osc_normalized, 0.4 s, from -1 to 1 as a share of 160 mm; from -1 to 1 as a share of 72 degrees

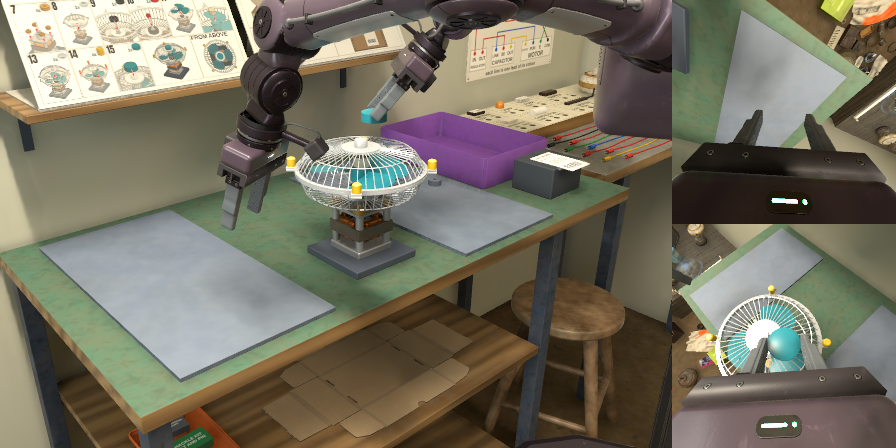R 510 -9 278, 59 25 -77, 39 -92 0, 46. L 609 337 198, 29 -2 -96, 9 100 0, 60. Base. Camera 144 1151 589, 33 -85 -41, -93 -36 -1

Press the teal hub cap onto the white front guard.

[0.050, 0.254, -0.048, 0.000, 0.000, 0.000, 0.34, 0.000, 0.003, -0.001, 0.000, 0.000, 0.000, -0.09, 0.000, 0.000, 0.000]
